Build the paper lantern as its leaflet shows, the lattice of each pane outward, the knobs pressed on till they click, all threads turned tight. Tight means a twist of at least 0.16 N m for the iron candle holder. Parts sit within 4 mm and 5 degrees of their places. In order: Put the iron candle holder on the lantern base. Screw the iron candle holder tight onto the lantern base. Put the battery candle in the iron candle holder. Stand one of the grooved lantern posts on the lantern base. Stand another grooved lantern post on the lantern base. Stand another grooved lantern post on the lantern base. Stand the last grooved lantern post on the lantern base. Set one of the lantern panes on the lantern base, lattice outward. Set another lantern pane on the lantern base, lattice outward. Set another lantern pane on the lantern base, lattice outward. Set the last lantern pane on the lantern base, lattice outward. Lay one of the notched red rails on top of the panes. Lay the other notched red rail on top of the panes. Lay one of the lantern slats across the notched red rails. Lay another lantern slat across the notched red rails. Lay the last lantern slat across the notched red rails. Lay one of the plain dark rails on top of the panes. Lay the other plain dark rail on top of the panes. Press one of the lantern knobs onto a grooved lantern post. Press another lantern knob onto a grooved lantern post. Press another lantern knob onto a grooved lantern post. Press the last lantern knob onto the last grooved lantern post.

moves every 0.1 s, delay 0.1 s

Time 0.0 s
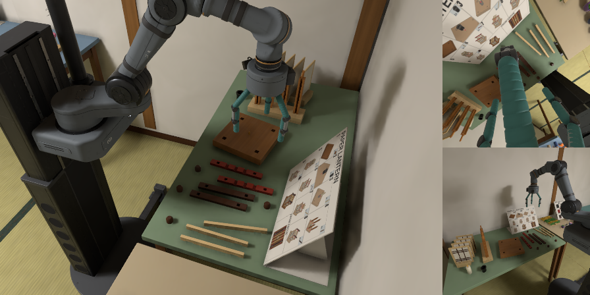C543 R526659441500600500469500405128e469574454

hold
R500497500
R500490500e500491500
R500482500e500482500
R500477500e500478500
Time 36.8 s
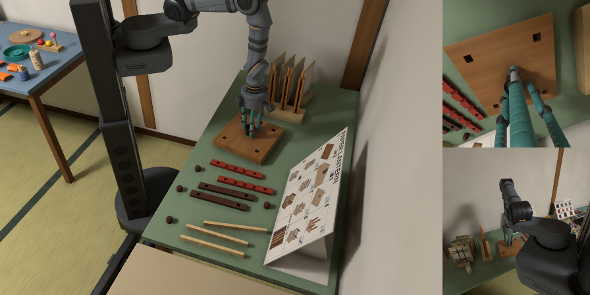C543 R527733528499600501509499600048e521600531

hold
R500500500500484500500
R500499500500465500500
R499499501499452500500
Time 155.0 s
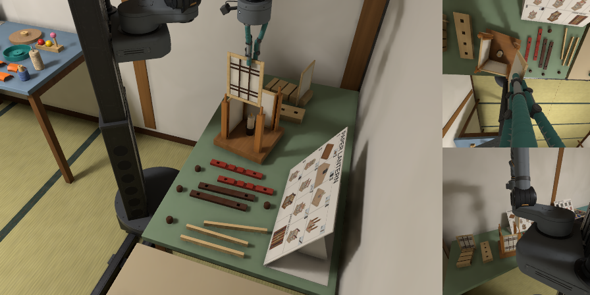C543 R522644509501600500547500412011e482540542

R500505500
R500505500
R500505500
R500505500
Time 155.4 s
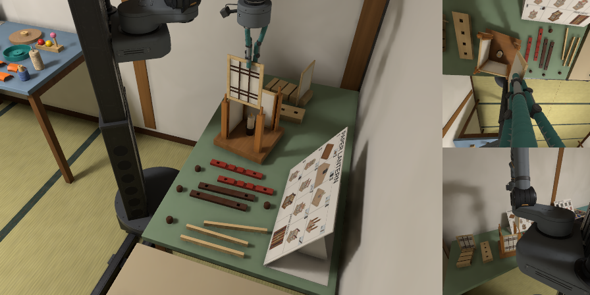C543 R522646510501600500547500412011e483541542

R500506500
R500506500
R500505500
R500505500
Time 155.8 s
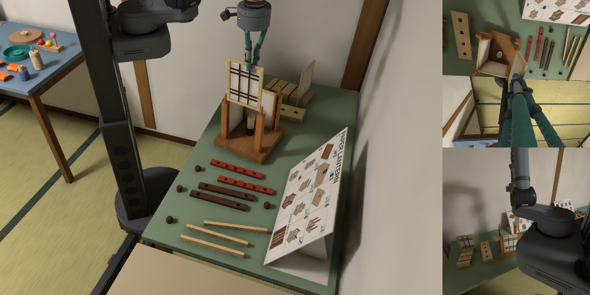C543 R522649509501600500547500412011e484541541

R500505500
R500505500
R500505500
R500505500
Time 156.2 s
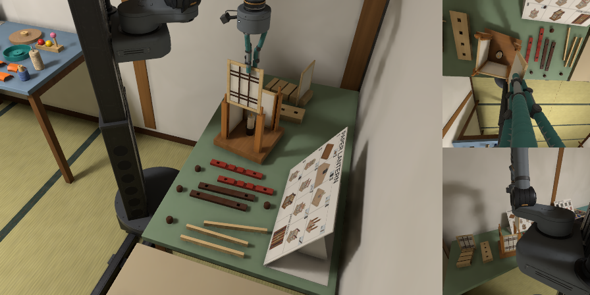C543 R522651509501600500547500412011e485542540

R500505500
R500505500
R500503500
R500501500
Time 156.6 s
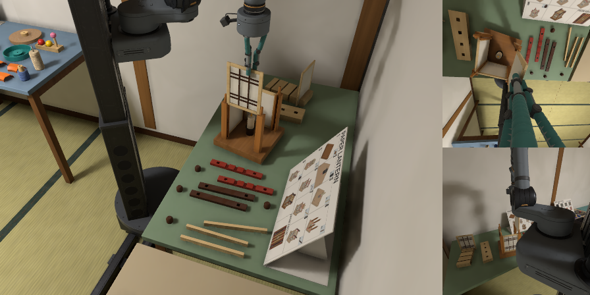C543 R522653509501600500547500412011e486542539

hold
hold
R500511500
R501522500
R501531500
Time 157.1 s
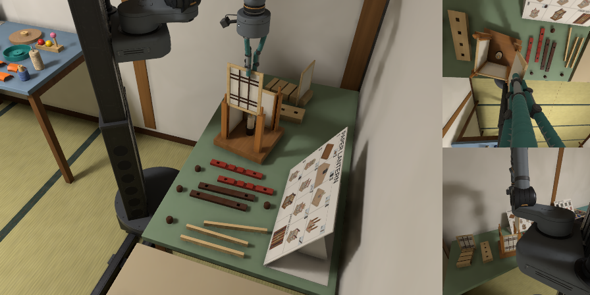C543 R522656510500600500547500412011e489544538

R501533499
R500534499500500500500
R500534499e517519488
R500535500
